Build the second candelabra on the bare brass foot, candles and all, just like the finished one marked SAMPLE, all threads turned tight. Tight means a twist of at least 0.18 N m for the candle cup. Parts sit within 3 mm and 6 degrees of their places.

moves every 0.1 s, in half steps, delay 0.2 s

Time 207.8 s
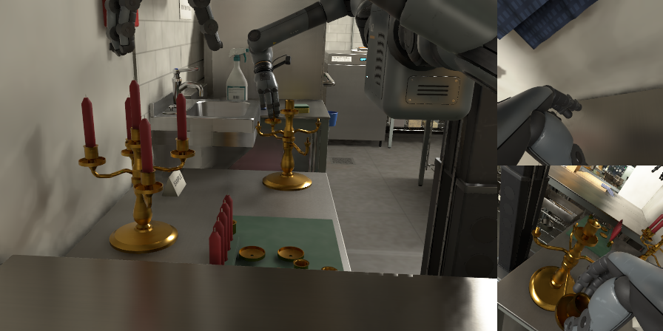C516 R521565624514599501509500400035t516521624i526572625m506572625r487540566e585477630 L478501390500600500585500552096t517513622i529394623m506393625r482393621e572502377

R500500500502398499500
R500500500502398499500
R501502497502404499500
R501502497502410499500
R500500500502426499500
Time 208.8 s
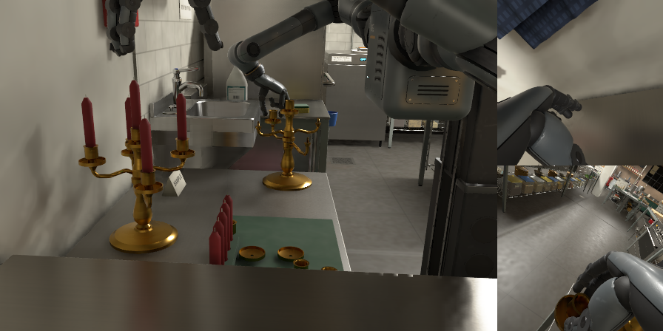C516 R520565625500599515600500498035t516521624i526572625m506572625r487540566e573482630 L478501390500600500585500552096t517513622i529394623m506393625r482393621e572502377

R501500497t500509500i499493500m500495500
Rt500505500i499493500m500495500
Rt500504500i499494500m500495500
Rt500499500m500495500
R500500500500504500500t501504499i500497499m500499499
R500500500501524502500t501510497i500495498m500497498r500500498
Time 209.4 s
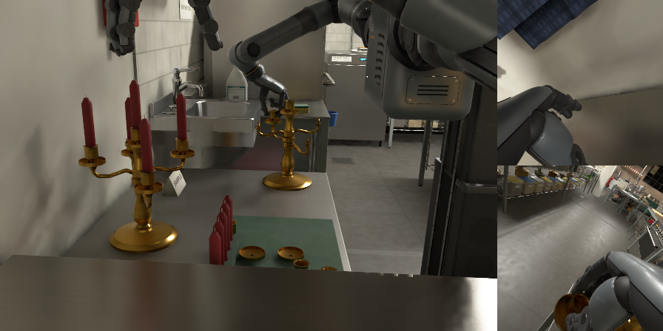C516 R520565624500599515600500498023t516526624i525565625m506566625r487540566e573482630 L478501390500600500585500552096t517513622i529394623m506393625r482393621e572502377

R500500500501548502500t502516495i499493497m500495497r500500497e495494498
R500500500498572501500t502516496i499492498r500500497
R498498501497588499500t502516496i499492498m500494498r500500497
R501498502499596498500r500500497
R501498502500600500500i499491497r500500497
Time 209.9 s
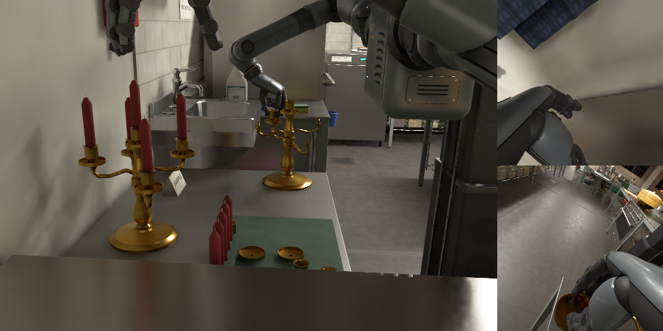C516 R520566624504599514594501465020t516527623i525564625m506565624r487540564e572481630 L478501390500600500585500552096t517513622i529394623m506393625r482393621e572502377

R500498500501602502500r500500497
R501498502501600502500
R501498502498602501500t503515496r500501498
R501500502498602501500
R501498502501602502500
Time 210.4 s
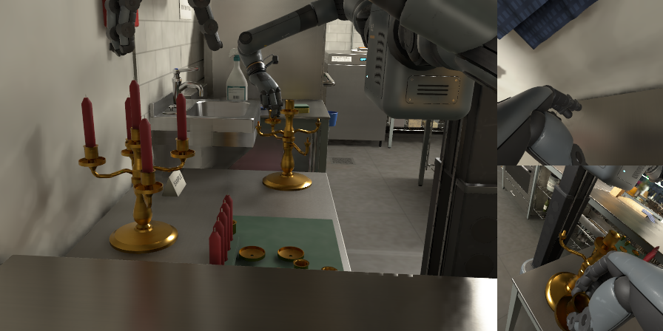C516 R521566624514599504527500404020t516528623i525564625m506565624r487540559e580479631 L478501390500600500585500552096t517513622i529394623m506393625r482393621e572502377

R503498501501602502500r500501499e578472484
R503500501499600503500
R503498501499602503500
R503498501500596500500
R503500501500590500500
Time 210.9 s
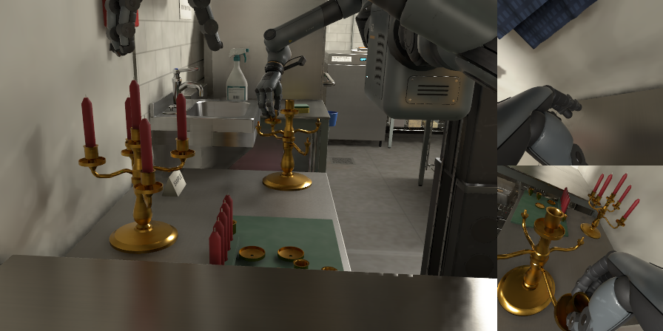C516 R521566624510599489429499429020t516528623i525564625m506565624r487542557e603470625 L478501390500600500585500552096t517513622i529394623m506393625r482393621e572502377

R502498499501572502500
R502498499501552502500
R500500500500528500500
R500498500t502512497i499492498m500495499r500501499
Rt502510498i499493498m500497499
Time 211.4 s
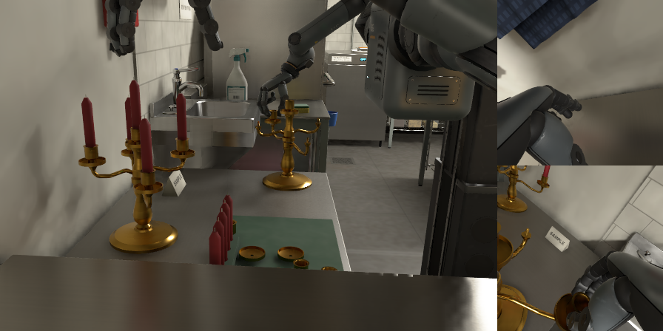C516 R521566624501599484401499489020t516528623i525564625m506565624r487542557e609462619 L478501390500600500585500552096t517513622i529394623m506393625r482393621e572502377

hold
hold
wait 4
Rt501505499i500496499m500498499
R500498500500496500500t499500500i500499500m500499500
R500498500500476500500t500499500i500501500m500501500
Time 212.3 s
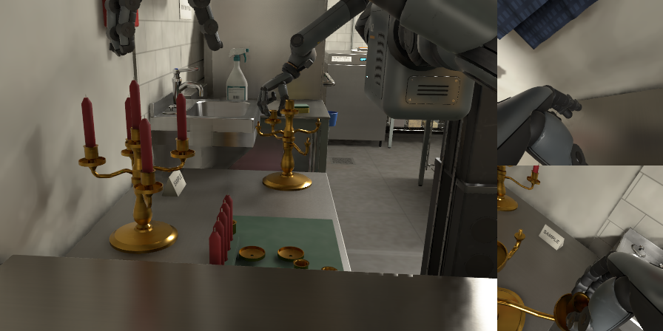C516 R520565624501599485400500490021t516527623i525564625m506565624r486543556e609461619 L478501390500600500585500552096t517513622i529394623m506393625r482393621e572502377

R500498500500452500500t500499500i500502500m500502500
R500500500500430500500t500498500i500502500m500503500
R500500500500412500500t500497500i500503500m500503500
R500500500500402500500t500495500i501506500m500505500r500499504
R497500499500400500500t500497500m500503500r500499505
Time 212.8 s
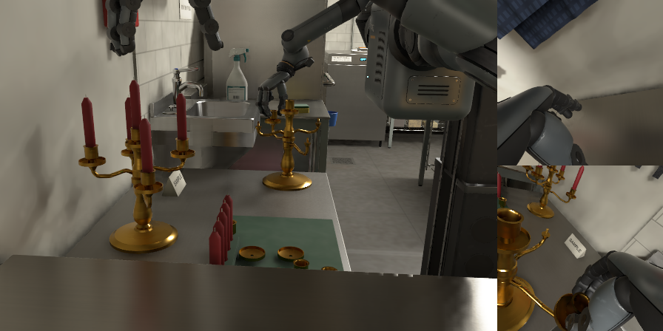C516 R521565624508599488418499443027t516524624i525568625m506569624r486543556e605470625 L478501390500600500585500552096t517513622i529394623m506393625r482393621e572502377

R497502499499398498500i500503500m500502500r500499505
R499502498501398497500r500499505
R501500497502398499500r500499505
R500500500502398499500r500499504
R500502500501398497500
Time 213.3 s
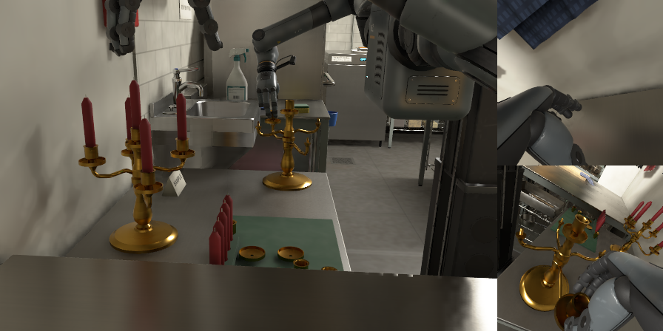C516 R521565624514599499499499400034t516521624i526573625m506572625r487541564e585477630 L478501390500600500585500552096t517513622i529394623m506393625r482393621e572502377

R501502497501398497500
R501500497502396499500
R501500497502398499500
R501502497502402499500
R502502499503408501500
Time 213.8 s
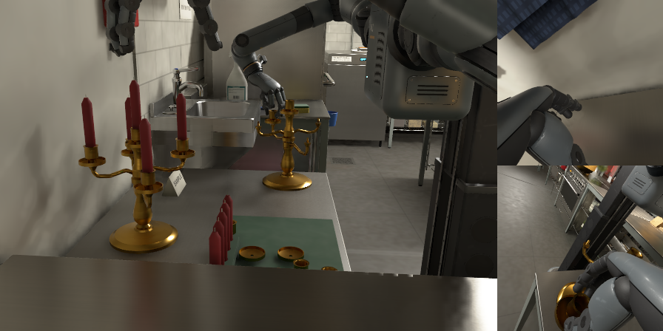C516 R521565624508599511581500442034t516521624i526573625m506572625r487540566e573481630 L478502390500600500585500552096t517513622i529394623m506393625r482393621e572502377

R502502499503426501500
R502500499502448499500
R500500500502472499500
hold
hold
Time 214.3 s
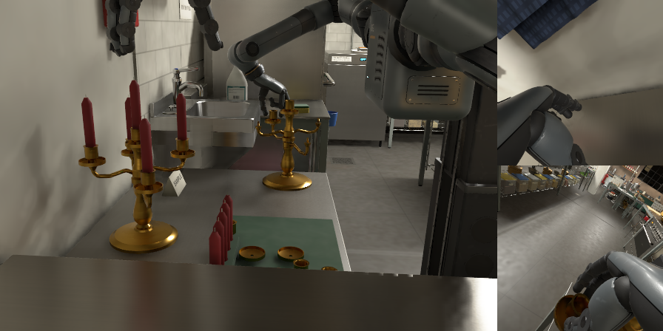C516 R521565625500599515600500497034t516521624i526573625m506572625r487540566e573482630 L478501390500600500585500552096t517513622i529394623m506393625r482393621e572502377

R500502500500500500500
hold
R502500499t501503500i500495499m500497500
R501500497t501505500i499493499m500492500
Rt500505500m500495500
